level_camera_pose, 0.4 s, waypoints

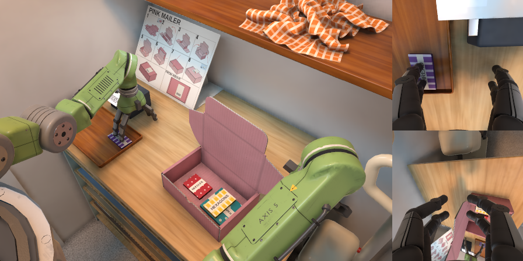R 225 589 388, 9 90 44, -68 37 -63, 36, tips 18 -26 147, 18 26 146, -18 26 147, -18 -26 147. L -220 753 770, 0 100 0, 71 0 71, 126, tips 18 74 147, 18 -74 147, -18 -74 147, -18 74 147. Base. Camera 1580, 0 71 70, 100 0 0
R556647347509590544432537437036t500500500i500500500m500500500r500500500 L445688442500600500571500571126t500500500i500500500m500500500r500500500 B500500500

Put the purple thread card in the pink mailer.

L445685442500600500571500571126t500499500
